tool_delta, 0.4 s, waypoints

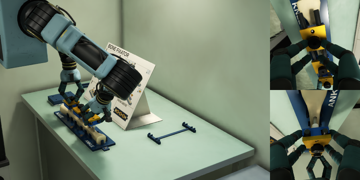R -171 706 1467, -36 80 47, -85 -7 -52, 49, tips 18 -31 131, 19 34 131, -19 29 131, -19 -29 131. L -272 684 1611, 3 100 -7, 95 -1 31, 21, tips 19 18 131, 19 -20 131, -19 -16 130, -19 14 130. Base. Camera 795, 0 37 93, 100 0 0

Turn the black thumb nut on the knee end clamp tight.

R500500501500500500484t500503499i499493499m500499500r500501499 L509485499510499621484t499492498i500514496m500507498r500493498 B500500500
